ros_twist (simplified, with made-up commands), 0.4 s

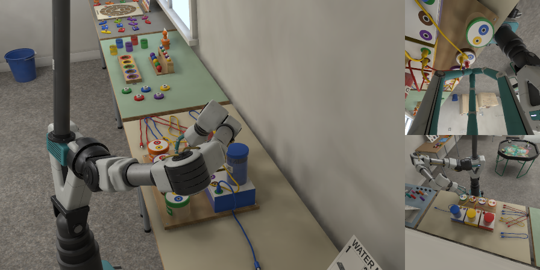R 394 -170 227, -15 53 -84, -86 35 38, 0, tips 0 -7 199, 5 1 200, -5 2 200. Base. Camera -390 -1326 1224, 52 66 -54, 78 -63 -3

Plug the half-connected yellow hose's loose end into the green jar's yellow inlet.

twist: {linear: {x: 0.033, y: 0.032, z: 0.018}, angular: {x: -0.38, y: 0.73, z: -1.11}}
gripper: {position: 0.000}
thumb: {thumb_x: 0.000, thumb_y: 0.000, thumb_z: 0.000}
index: {index_x: 0.000, index_y: 0.000, index_z: 0.000}
middle: {middle_x: 0.000, middle_y: 0.000, middle_z: 0.000}
cmd_vel: {linear: {x: 0.000, y: 0.000}, angular: {z: 0.000}}
